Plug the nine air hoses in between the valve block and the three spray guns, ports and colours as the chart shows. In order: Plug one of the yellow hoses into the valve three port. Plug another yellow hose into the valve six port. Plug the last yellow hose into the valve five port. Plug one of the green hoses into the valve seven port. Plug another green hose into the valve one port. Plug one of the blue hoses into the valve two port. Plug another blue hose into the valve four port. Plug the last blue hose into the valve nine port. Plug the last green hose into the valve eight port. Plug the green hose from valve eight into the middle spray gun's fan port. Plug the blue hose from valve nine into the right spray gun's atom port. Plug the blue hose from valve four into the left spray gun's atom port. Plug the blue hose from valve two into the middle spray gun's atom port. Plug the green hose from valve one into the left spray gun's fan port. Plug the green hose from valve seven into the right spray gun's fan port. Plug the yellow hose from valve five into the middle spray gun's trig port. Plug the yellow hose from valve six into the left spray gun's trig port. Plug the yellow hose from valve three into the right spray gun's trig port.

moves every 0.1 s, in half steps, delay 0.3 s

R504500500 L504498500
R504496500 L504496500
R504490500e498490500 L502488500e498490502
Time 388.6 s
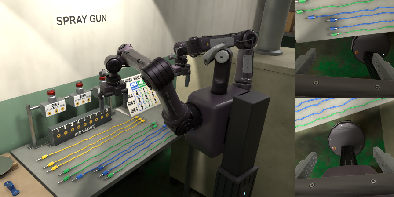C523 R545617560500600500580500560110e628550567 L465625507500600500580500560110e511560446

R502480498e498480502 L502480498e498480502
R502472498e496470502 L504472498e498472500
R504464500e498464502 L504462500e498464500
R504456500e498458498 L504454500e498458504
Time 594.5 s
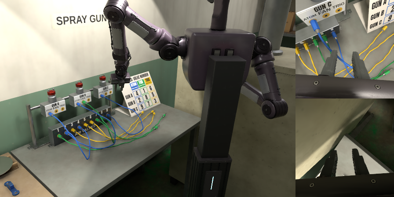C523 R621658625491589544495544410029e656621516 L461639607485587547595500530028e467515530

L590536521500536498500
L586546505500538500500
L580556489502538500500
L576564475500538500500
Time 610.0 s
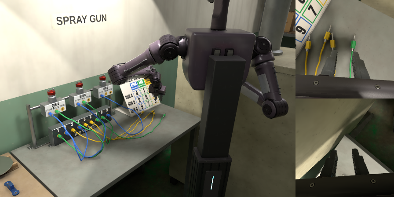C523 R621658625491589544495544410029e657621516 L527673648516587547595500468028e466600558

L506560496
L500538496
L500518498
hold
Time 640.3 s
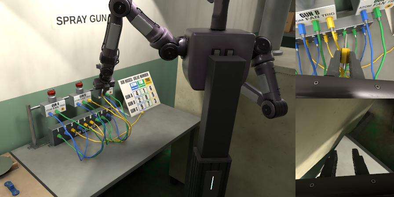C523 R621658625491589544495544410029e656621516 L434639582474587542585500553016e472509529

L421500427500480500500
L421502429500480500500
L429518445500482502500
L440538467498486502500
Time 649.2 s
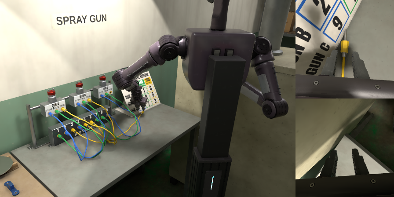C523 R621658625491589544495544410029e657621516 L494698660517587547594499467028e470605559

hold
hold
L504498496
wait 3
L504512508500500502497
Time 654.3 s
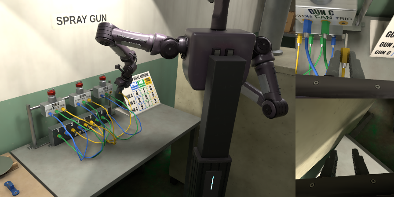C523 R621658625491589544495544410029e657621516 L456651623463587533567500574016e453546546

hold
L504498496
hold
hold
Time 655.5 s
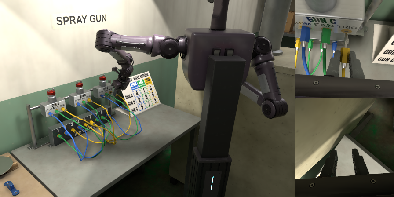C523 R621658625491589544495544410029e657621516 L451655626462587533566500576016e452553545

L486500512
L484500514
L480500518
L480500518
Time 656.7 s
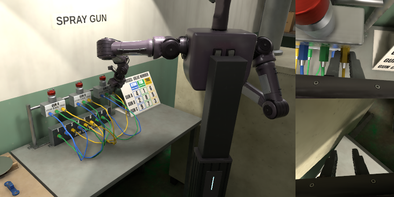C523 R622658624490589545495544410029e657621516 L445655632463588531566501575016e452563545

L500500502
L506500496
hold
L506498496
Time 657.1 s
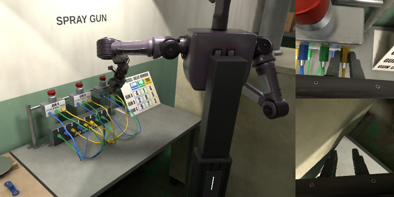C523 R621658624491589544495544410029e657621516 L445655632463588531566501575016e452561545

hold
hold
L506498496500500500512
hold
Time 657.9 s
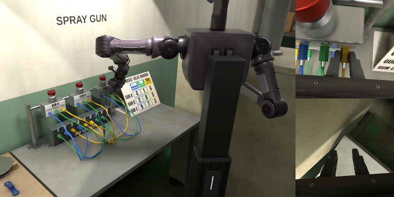C523 R621658625491589544495544410029e656621516 L445655632462587532565500576016e452559545

L502496496
L510488490
L520476484
L532458474
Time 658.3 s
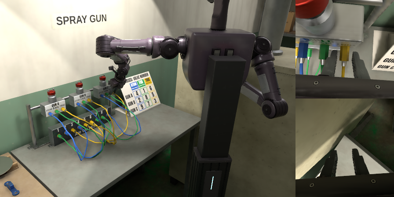C523 R621658625491589544495544410029e656621516 L445655631462587532565500576028e452559545

L542446462500500500540
L545442444500500500540
L541446428500500500540
L529458410500500500540
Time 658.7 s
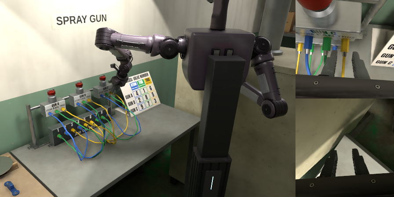C523 R621658625491589544495544410029e657621516 L450649627462587533565500576028e452550545

L517472402500500500530
L509482410
L507486424
L506488446
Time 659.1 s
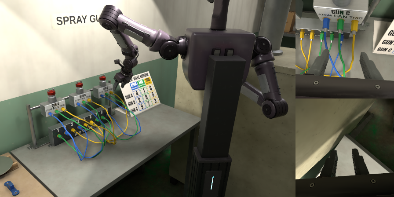C523 R621658625491589544495544410029e657621516 L457639611462586533565500576067e459526542

L504492464
L504496482
hold
L502498498
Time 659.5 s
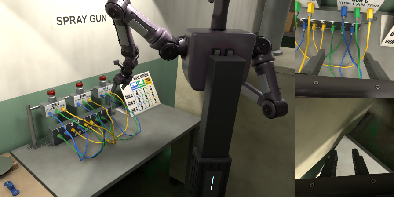C523 R621658624491589544495544410029e657621516 L458636596462587533565500576076e468512534

hold
hold
hold
hold
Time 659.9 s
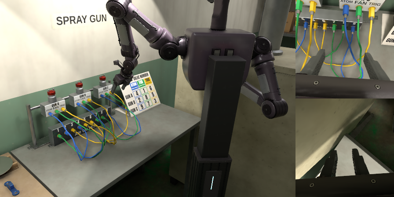C523 R621658625491589544495544410029e657621516 L458636595462587533566500576076e470511533

hold
hold
hold
hold
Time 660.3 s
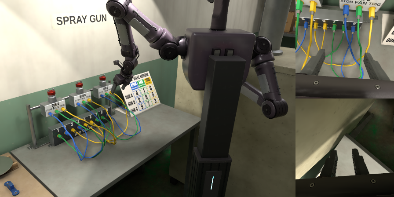C523 R621658625491589544495544410029e657621516 L458636595462587533565500576076e470511533

hold
hold
hold
hold
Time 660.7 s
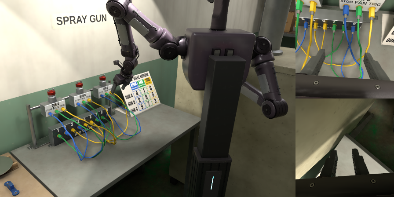C523 R621658625491589544495544410029e657621516 L458636595462587533566500576076e470511533

done
